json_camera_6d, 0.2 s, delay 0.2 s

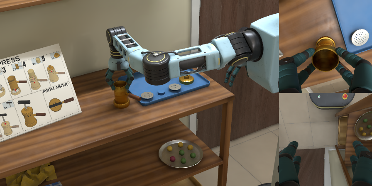R 479 -67 1967, 5 86 51, -91 25 -33, 112, tips 19 -66 131, 19 66 131, -19 66 131, -19 -66 131. L -80 -34 1723, 4 86 51, 100 -7 4, 42, tips 20 28 130, 19 -30 131, -19 -28 130, -19 28 131. Base. Camera 948, -5 -86 -51
{"right": {"position": [0.479, -0.067, 1.967], "rotation": [0.406, 0.450, -0.796, -0.912, 0.248, -0.326], "gripper": 0.112, "thumb": [0.019, -0.066, 0.131], "index": [0.019, 0.066, 0.131], "middle": [-0.019, 0.066, 0.131], "ring": [-0.019, -0.066, 0.131]}, "left": {"position": [-0.080, -0.034, 1.723], "rotation": [-0.066, -0.507, 0.860, 0.997, -0.068, 0.037], "gripper": 0.042, "thumb": [0.020, 0.028, 0.130], "index": [0.019, -0.030, 0.131], "middle": [-0.019, -0.028, 0.130], "ring": [-0.019, 0.028, 0.131]}, "base": [0.000, 0.000, 0.000]}

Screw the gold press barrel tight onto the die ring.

{"right": {"position": [0.479, -0.067, 1.967], "rotation": [0.406, 0.451, -0.795, -0.913, 0.247, -0.326], "gripper": 0.112, "thumb": [0.019, -0.066, 0.131], "index": [0.019, 0.066, 0.131], "middle": [-0.019, 0.066, 0.131], "ring": [-0.019, -0.066, 0.131]}, "left": {"position": [-0.073, -0.074, 1.711], "rotation": [-0.063, -0.507, 0.859, 0.997, -0.066, 0.034], "gripper": 0.057, "thumb": [0.020, 0.036, 0.130], "index": [0.019, -0.037, 0.131], "middle": [-0.019, -0.037, 0.130], "ring": [-0.019, 0.037, 0.131]}, "base": [0.000, 0.000, 0.000]}
